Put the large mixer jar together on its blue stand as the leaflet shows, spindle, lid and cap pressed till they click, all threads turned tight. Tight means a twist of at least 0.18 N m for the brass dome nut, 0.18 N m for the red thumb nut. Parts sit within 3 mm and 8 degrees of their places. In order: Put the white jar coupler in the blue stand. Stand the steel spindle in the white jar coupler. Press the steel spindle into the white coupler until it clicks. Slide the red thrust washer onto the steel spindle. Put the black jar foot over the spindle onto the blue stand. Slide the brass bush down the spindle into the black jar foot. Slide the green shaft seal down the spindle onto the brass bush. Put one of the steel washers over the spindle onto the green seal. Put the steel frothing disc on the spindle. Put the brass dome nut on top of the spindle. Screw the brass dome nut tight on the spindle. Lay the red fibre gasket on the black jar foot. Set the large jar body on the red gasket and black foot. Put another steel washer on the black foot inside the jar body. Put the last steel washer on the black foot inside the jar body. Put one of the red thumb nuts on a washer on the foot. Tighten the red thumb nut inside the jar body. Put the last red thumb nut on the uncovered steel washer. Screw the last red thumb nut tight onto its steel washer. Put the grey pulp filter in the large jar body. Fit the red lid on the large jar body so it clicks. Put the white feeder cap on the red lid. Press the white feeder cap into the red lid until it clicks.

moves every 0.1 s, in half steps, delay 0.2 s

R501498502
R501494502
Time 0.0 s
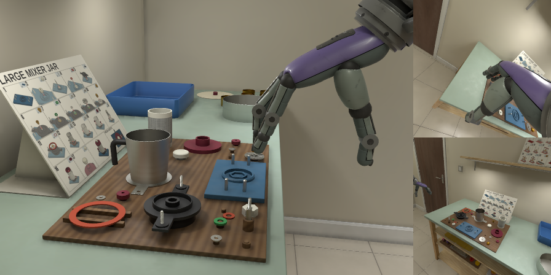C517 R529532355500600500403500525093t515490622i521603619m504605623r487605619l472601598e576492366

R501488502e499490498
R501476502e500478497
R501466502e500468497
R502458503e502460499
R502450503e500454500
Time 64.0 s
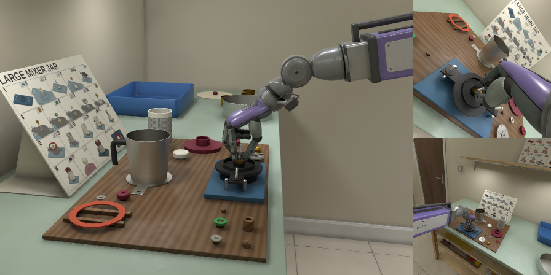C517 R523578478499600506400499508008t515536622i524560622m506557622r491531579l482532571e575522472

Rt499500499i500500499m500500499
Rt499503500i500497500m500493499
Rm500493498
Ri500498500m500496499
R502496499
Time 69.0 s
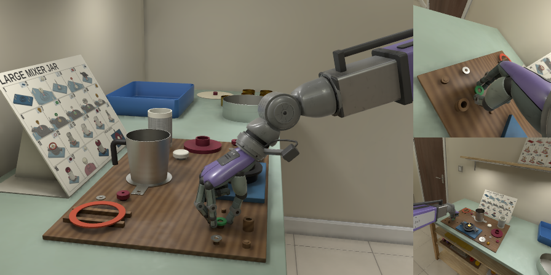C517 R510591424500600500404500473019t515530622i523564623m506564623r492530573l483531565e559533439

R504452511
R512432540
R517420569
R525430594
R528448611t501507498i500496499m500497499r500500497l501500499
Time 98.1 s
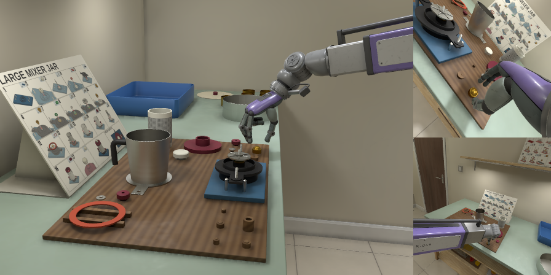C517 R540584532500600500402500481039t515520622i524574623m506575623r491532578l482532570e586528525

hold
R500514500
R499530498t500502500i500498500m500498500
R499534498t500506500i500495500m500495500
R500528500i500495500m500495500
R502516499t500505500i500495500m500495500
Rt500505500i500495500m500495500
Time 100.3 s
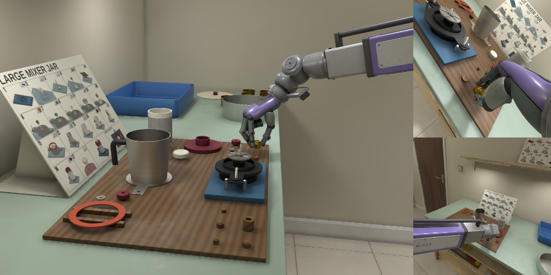C517 R539584527500600500404500472019t515530622i524564623m506564622r491529571l483530561e584528523

R467450396497444499500r500500496l500501498
R467454396497444499500
R468458398498444501500r500500497
R470464402498442501500
R472474412497444499500r500500497
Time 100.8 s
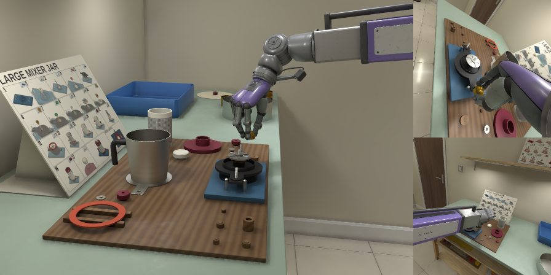C517 R530570500500600500428500430019t515530622i524564623m507564622r492529566l483531557e569516510

R474486425497446499500
R485500451498458501500
R492510475500472500500
R497508490499486498500
hold
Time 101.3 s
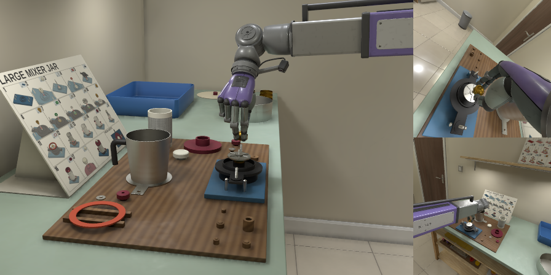C517 R523565479500600500470500405019t515530622i524564623m507564622r492528565l483531556e552512498

R503498501
hold
hold
hold
hold
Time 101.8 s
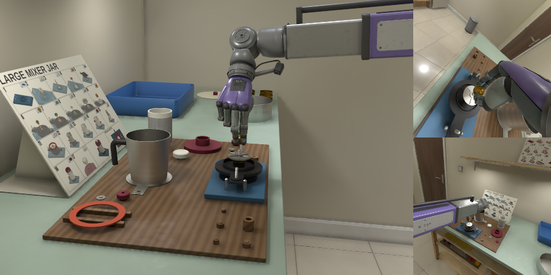C517 R523566477500600500476500403019t515530622i524564623m507564622r492528565l483531556e549513497

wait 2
R499506503
R497514502499500498500
R498510501
hold
R503506501
R503514501
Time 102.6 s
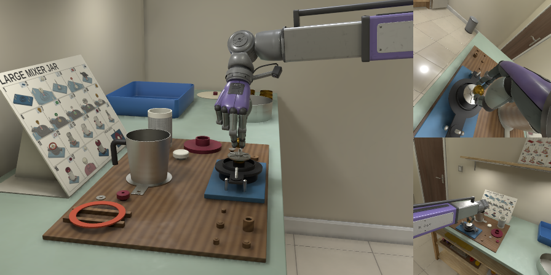C517 R522568477501600499475500403019t515530622i524564623m507564622r492528565l483531556e548515498

R503516501
R501514502
R501508502
hold
hold
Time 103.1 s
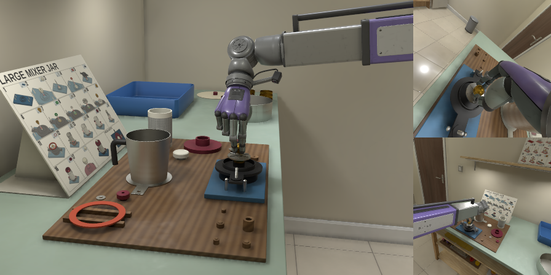C517 R522572477501600499475500403019t515530622i524564623m507564622r492528565l483531556e548518498

R500500500500538500500t503517494i498489497m499492497
R500500500500576500500t504518494
R503500501500592500500
R503500501500598500500
R503500501500602500500
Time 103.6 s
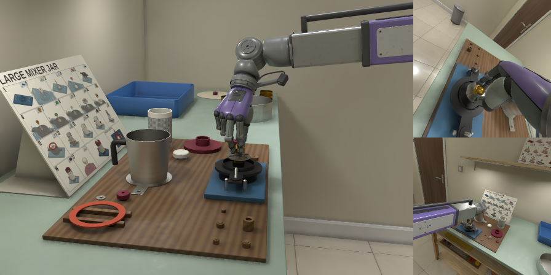C517 R522572477502600499450500413018t515530622i524564623m506563622r492528565l483531556e555518496

R503500501501604502500
R503500501501602502500
R502500499501598502500
R502500499503596501500
R502500499503596501500
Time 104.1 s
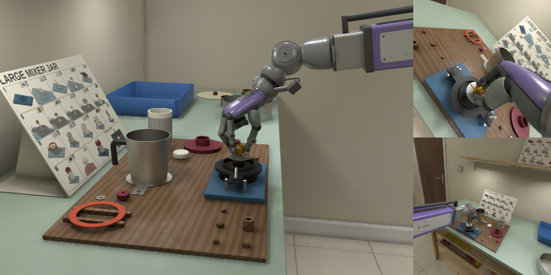C517 R522573478501600498401501489018t516530622i524564623m506563622r492528565l483531556e573518480

R500500500503598501500
R500500500503604501500
R501500502503612501500
R501500502503616501500
R500500500502614499500t502518494m500493498
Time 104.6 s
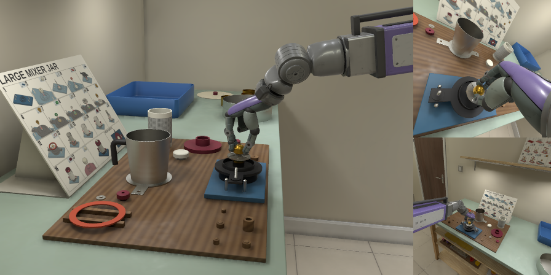C517 R522573478499600498431501572018t516530622i524564623m506563622r492528565l483531556e569518460

R500500500502612499500
R501500502502608499500
R501500502499606498500
R501500502499602498500
R500500500501596497500
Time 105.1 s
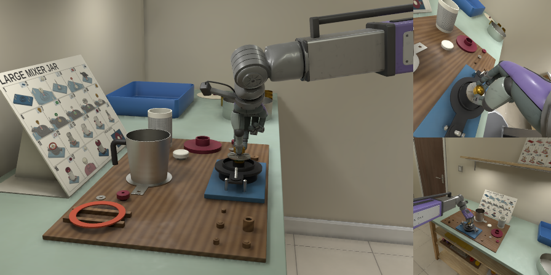C517 R522573478497600501527500596018t515530622i524564623m506563623r492528565l483531556e545519451

R500500500501580497500t502512496i498493498m500495498r500500499
R501500502499542498500t501503500i500498500m500499500
R502500503499498498500t500499500i500501500m500501500r499500500l499500500
R503500501499456498500r499500500l500500499
R503500501500428500500t500500499i500501500m500501500r500500499l501500500
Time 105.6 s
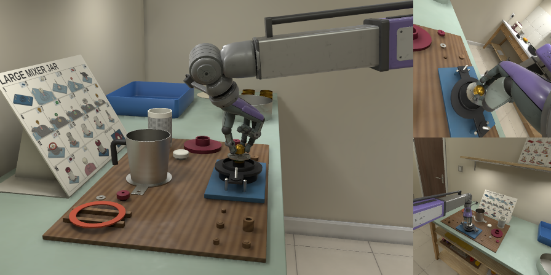C517 R522573477499600502584500554019t514530622i524564623m506563623r492528565l483531556e526519458

R503498501500412500500t500500499i500501500m500501500r501500500l501500500
R503496501500406500500t500497500i500504500m500504500
R503496501500402500500t500495500i500506500m500507500r500500503l500500502
R503498501499400503500m500506500r500499505l500500508
R503498501499396503500t500498500r499502509l499500511
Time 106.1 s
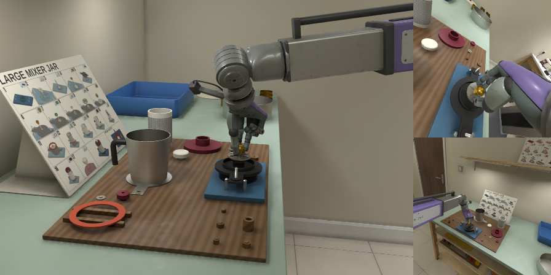C517 R522573478499600501544500590023t515527622i524566623m506566623r492528565l483531556e541519451

R503498501501394502500i499501500l500500506
R503498501501392502500r500501504l500500505
R503496501498392501500r500501503l500500504
R503496501498394501500r500501503
R501498502498398504500
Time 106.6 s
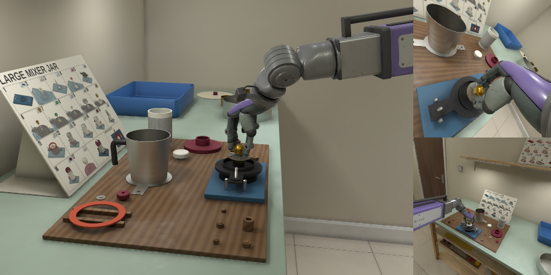C517 R522573478500600500452500587034t515523622i524571623m506572623r491530574l482531565e566518457

R500498504498402504500r500501501l500501502
R500496504499406503500
R499496503498402501500
R499498503496396500500l500501502
R498498501496394500500l500501501
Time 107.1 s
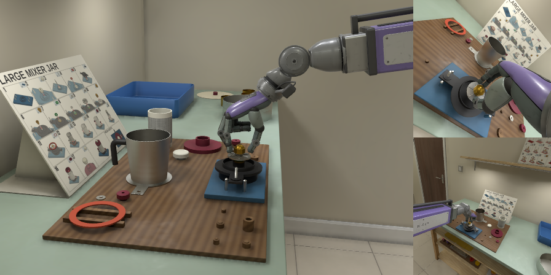C517 R522573478501600500400501502034t515523622i523571623m506572623r492531578l482531569e574518476

R498496501497396502500
R500496500498400501500
R500496500497404499500
R500496500496408498500
R501498502499414498500
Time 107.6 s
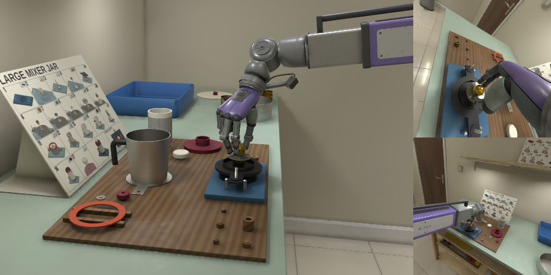C517 R522573478501600500433501425034t515523622i523571623m506572623r492531578l482532570e559518494

R501498502499438498500
R500496500498474497500
R500496500499494498500
hold
hold
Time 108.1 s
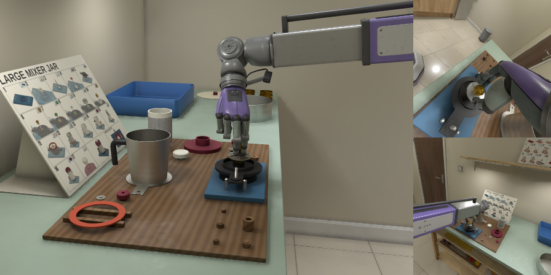C517 R522572478502600500498500400034t515523622i523571623m506572623r492531578l482532570e542519498

Rt500503500i500497500m501497500
R502498499500502500500t500505500i500495500m501495500
Rt500505500i500495500m500495500
Rt500505500i500495500m500495500
Rt500504500i500495500m500495500
Rt500501500i500498500m500499500
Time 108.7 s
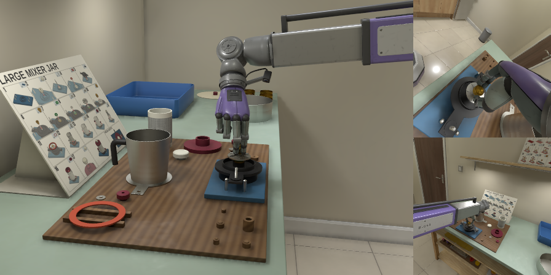C517 R522572478502600500498500400025t515527622i523567623m507568623r492531578l482532570e542519498

Rt501507498i500496499m500497499r500499499l501500499
R503498501500506500500t502514495i499493498m499495497r500499496l501499496
R503500501500536500500t502518493i499490497m499492496l502499496
R503498501500570500500t502517494r500499496l502499496
R503498501500590500500t502515495i498489498m500494498r500499496l502500496
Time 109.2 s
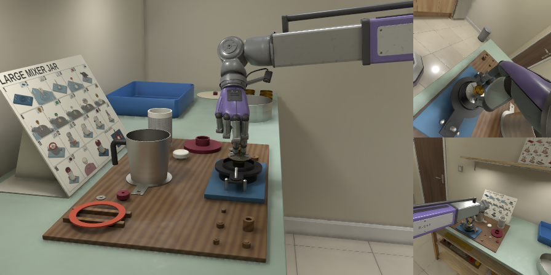C517 R522572478502600500493500400020t515530622i524565623m506564622r492531576l482532568e542518498

R503498501501598502500t503516494i498488497m500493498r500499496l501499496
R503498501501602502500r500499496l501499496
R503498501499604503500t504517494r500499496l500499496
R503498501501608502500i497489498r500499496
R504498500501606502500r500499496l500500498
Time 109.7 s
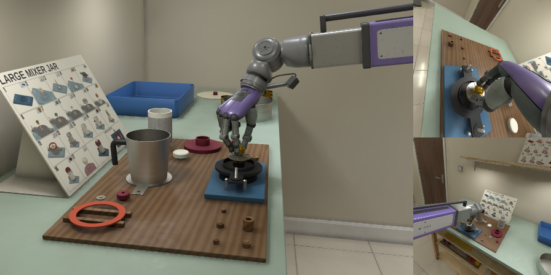C517 R522572478502600499419501441018t513530621i525564623m506563622r492529571l484530561e562518492

R503498498501602502500r500499496l500501498
R502498499501596502500
R502500499501596502500
R502500499503600501500t505518494m500495498r500501497
R500498500503604501500
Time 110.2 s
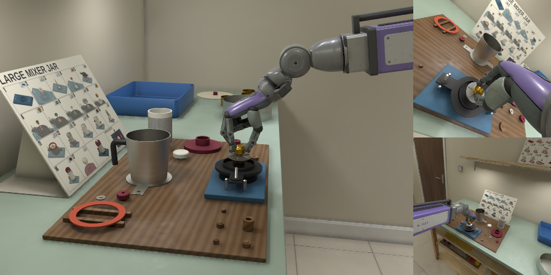C517 R522572478500600497405501531018t514530621i524564623m505562622r492528566l483531557e574517472

R498498501503608501500
R498500501502610499500
R500500500502610499500
R500498500502604499500
R500498500501602497500
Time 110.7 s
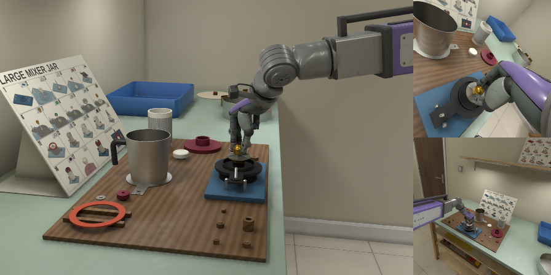C517 R522572478498600499464501593018t514530622i523564623m505562622r492529564l483531557e561518454

R498500501501598497500
R499500503501594497500
R501498502499576498500t503511497i499493499m500497499
R501498502499538498500t500502500i500499500m500499500r500500499
R501498502499496498500t500499500i500501500m500501500r500500501
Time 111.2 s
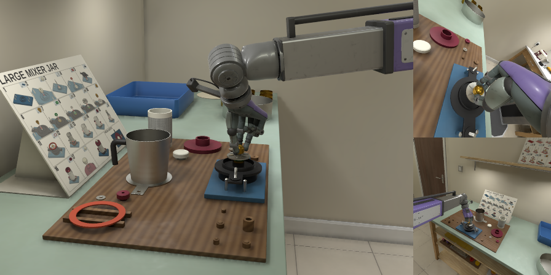C517 R522572477498600501559500580018t514530622i523564623m505562622r492529564l483531557e536519452

R501500502500452500500r499500500
R503500501500422500500i500501500m500501500r500500499
R503498501500408500500t500499500i500501500m500501500r500500499
R503498501500402500500t500496500i500504500m500504500
R503498501501398502500t501494500i500507500m500508500r500500503l500500502
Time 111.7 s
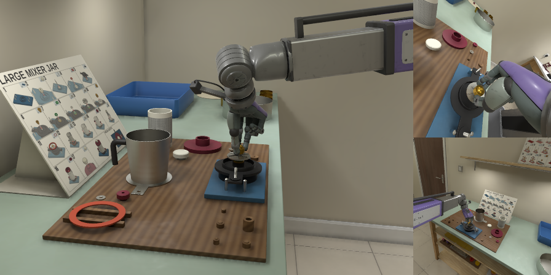C517 R522573477499600500532500595022t514528622i524566623m505564622r492529565l483531557e540519451

R504498502499396503500t501496500i500505500r500499506l500500509
R504498502498392501500m501504500r499502509l500500506
R503498501499392503500r499502507l499501509
R501498502499396503500r499501504
R502498503499400503500r500501503l500501506
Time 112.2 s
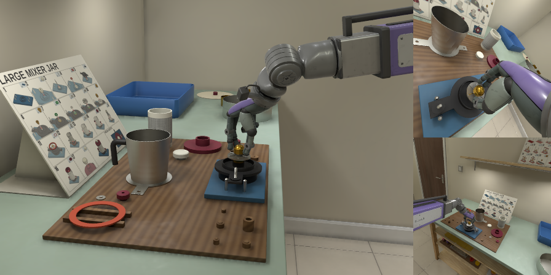C517 R522573477500600499448501585034t515523622i524572624m506572622r492528571l483531563e565518456

R502498503499404503500t500501500r500501503l500501502
R502498503498404501500l500501502
R499498503498402501500l500501502
R499498503497396502500
R498498501497392502500
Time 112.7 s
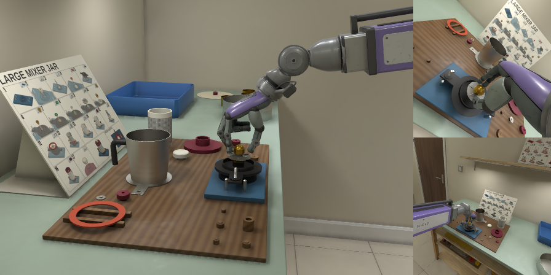C517 R522573477501600500400501500034t515523622i524572623m506572622r492531578l482532569e574518474

R498496501496392500500
R498496501497394499500
R501498502497398499500
R501498502497404499500
R501498502499410498500
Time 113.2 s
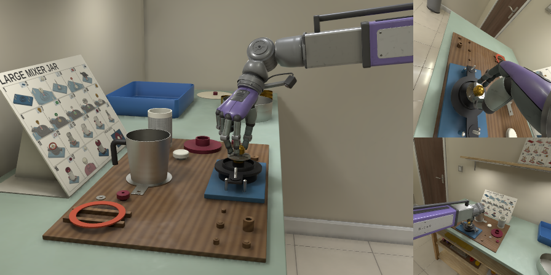C517 R522573478501600500445501416034t515523622i524572623m506572622r492531578l482532570e559518494

R500498500498434497500
R500498500498468497500
hold
hold
hold
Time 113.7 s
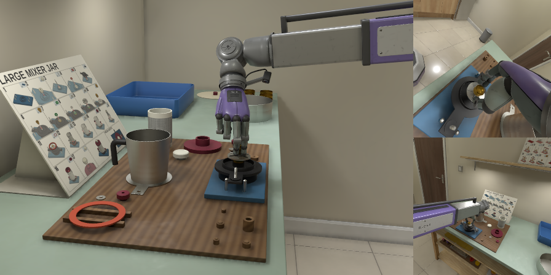C517 R522573478501600500499500400034t515523622i524572623m506572622r492531578l482532570e542519498

Ri500497500m500501501
R503496501500502500500t500504500i500492499m500497500
Rt500505500i500490499m500494500
Rt500505500m500493500
Rt500504500i500498500
Rt500499500i500502500m500496500
Rt501504499i499498500m500499500
